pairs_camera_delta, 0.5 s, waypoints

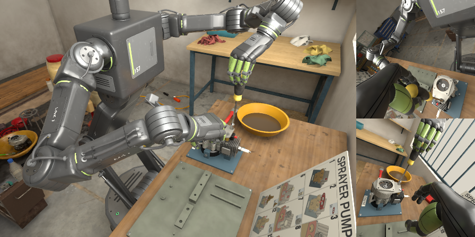R 81 59 645, 16 57 81, 82 -53 20, 46, tips 15 16 124, 24 77 126, 6 77 125, -10 40 66, -21 39 59. L 193 -126 709, 1 81 58, 92 -24 31, 22, tips 14 -28 124, 18 -64 125, 4 -66 126, -12 -58 122, -28 -60 109. Base. Camera 1476, -2 -80 -60

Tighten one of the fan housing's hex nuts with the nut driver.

R: position x=+0 y=+0 z=+0 grip=+1 thumb thumb_x=+0 thumb_y=+0 thumb_z=+0 index index_x=+0 index_y=+0 index_z=+0 middle middle_x=+0 middle_y=+0 middle_z=+0 ring ring_x=+0 ring_y=+0 ring_z=+0 little little_x=+0 little_y=+0 little_z=+0 | L: position x=+0 y=+0 z=+0 rotation rx=+0.1 ry=+0.0 rz=-0.2 grip=+4 thumb thumb_x=+1 thumb_y=+3 thumb_z=+0 index index_x=+2 index_y=-3 index_z=+0 middle middle_x=+1 middle_y=-3 middle_z=+0 ring ring_x=+0 ring_y=-3 ring_z=+0 little little_x=+0 little_y=-3 little_z=+0 | base forward=+0 left=+0 turn_left=+0.0
